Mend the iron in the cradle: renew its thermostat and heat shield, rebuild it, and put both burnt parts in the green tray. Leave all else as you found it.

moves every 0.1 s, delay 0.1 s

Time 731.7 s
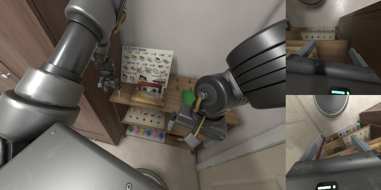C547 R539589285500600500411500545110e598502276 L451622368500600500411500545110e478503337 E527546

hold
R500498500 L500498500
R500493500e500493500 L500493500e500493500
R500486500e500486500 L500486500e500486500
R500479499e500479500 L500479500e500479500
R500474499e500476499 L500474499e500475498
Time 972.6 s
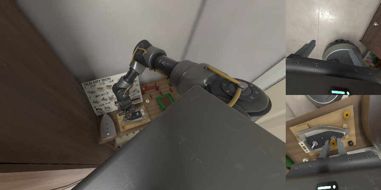C555 R473685330500600500404500472024e505572360 L432763139500600500468500595110e442644182 E460555

R500502500
R500503500
hold
R500502500
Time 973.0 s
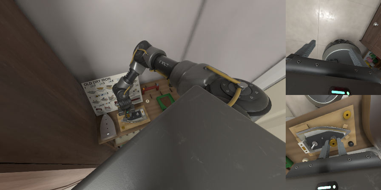C555 R473686330500600500404500472024e505572359 L432763139500600500468500595110e442644182 E460555

R500502500
R500503500
hold
R500502500
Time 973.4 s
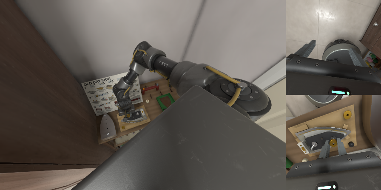C555 R473687330500600500404500472024e505573359 L432763139500600500468500595110e442644182 E460555

R500502500
R501503500
R500502500
R500502500
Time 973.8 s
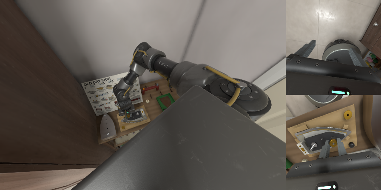C555 R473688330500600500404500472024e505574359 L432763139500600500468500595110e442644182 E460555

R500502500
R500502500
R500502500
R500502500
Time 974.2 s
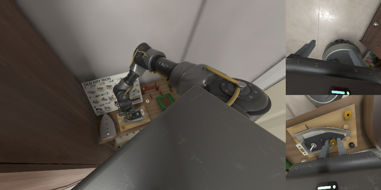C555 R472689330500600500404500472024e504574359 L432763139500600500468500595110e442644182 E460555

R501503500
hold
R500502500
R500502500
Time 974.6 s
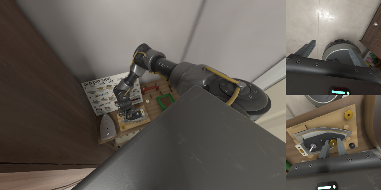C555 R473689330500600500404500472024e505575359 L432763139500600500468500595110e442644182 E460555

R500503500
hold
R500503500
hold
R500504500
R501503500499501500500
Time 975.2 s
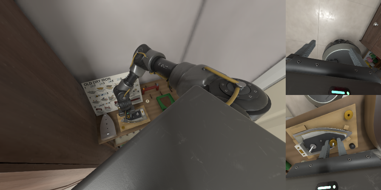C555 R472690330500600500404500472024e504576359 L431763139500600500468500595110e442644182 E460555

hold
R501502500
hold
R500500500
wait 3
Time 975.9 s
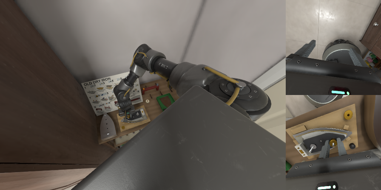C555 R472690329500600499404500473024e505575359 L431763139500600500468500595110e442644182 E460555

hold
R500500500500525500500
R499500499501549500500
R499500499501564500500
R499500499500565500500
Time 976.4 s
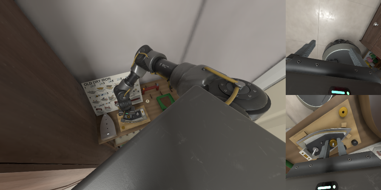C555 R473690329500600500401500514024e508579359 L432763139500600500468500595110e442644182 E460555

R499500499500565500500
R499500500500565500500
R499500500500565500500
R499500500500566500500
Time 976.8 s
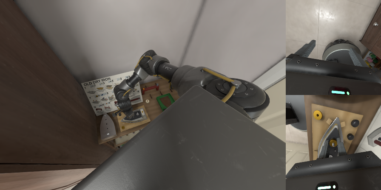C555 R472690329500600500448500585024e513586359 L432763139500600500468500595110e442644182 E460555

R499500500500565500500e510513498
R499500501500565501500
R499500501500565501500
R499500501500566500500
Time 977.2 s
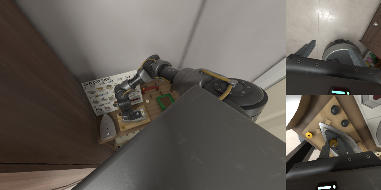C555 R472690330500600500533500595024e518591358 L431763139500600500468500595110e442644182 E460555

R500500501500566500500
R500500501500565500500
R500500501500565500500
R500500500500565500500e507511496
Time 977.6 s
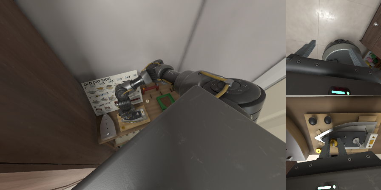C555 R472690330500600500594500534024e522597356 L431763139500600500468500595110e442644182 E460555

R500500500500566500500e503505498
R500500500500565500500e501502499
R501500500500566500500e500499500
R501500500500566500500e500500500
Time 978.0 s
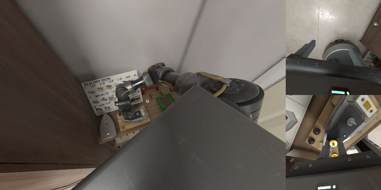C555 R472690330500600500586500449024e523599355 L431763139500600500468500595110e442644182 E460555

R501500500500565500500e498498501
R501500499500565500500
R500500499500565500500e499500500
R500500499500565500500e499501499
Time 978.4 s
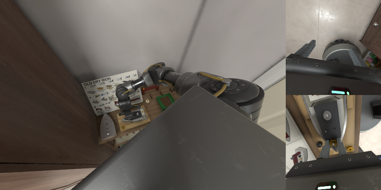C555 R473690330500600500514500401024e523599355 L432763139500600500468500595110e442644182 E460555

R500501499500565500500e497497500
R500501499500557500510
R500501499500517500500
R500501500500471500500e495492504
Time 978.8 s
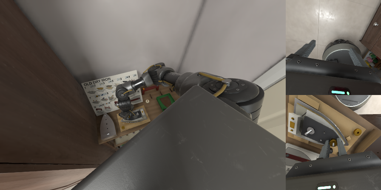C555 R473690330500600500439500420025e523599355 L432763139500600500468500595110e442644182 E460555

R500500501500443500500
R500499501500436500500
R500499500500435500500
R500499500500436500500
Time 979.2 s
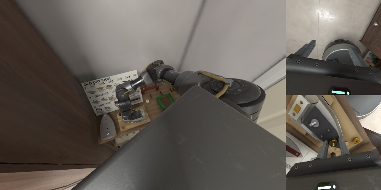C555 R473690330500600500507500400034e520594357 L432763139500600500468500595110e442644182 E460555

R500500500500435500500e488484504
R499500501500435500500
R499500501500436500500
R500500500500436500500
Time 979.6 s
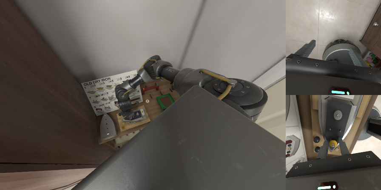C555 R472690330500600500582500442034e516588359 L431763139500600500468500595110e442644182 E460555

R500500499500436500500e486484501
R500499500500435500500
R500499500500436500500
R500500500500436500500
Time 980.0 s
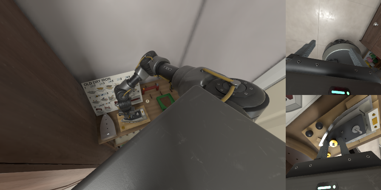C555 R472690330500600500597500526034e510582359 L431763139500600500468500595110e442644182 E460555

R499500500500436500500e493492500
R500500500500436500500
R500500500500436500500e498498500
R500500500500436500500e503502501
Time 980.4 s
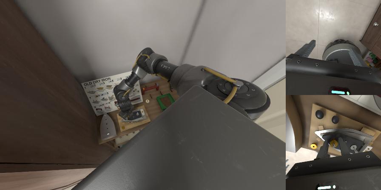C555 R472690330500600500542500591034e507579359 L431763139500600500468500595110e442644182 E460555

R500500499500436500500
R501500499500436500500e501500500
R500499500500436500500e501500500
R501500500500436500500e503501501
